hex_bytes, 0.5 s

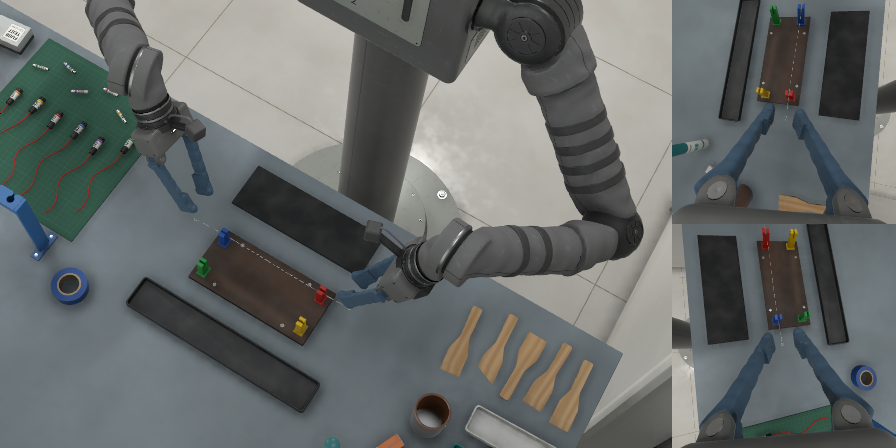R -171 1496 718, 32 84 -44, -51 -24 -83, 30. L 99 1495 555, -53 84 8, 51 24 83, 30. Camera 1614, 4 91 41, 100 -4 0

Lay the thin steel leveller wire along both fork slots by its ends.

8298187AA800800800C2082A7E77AE800800800C20
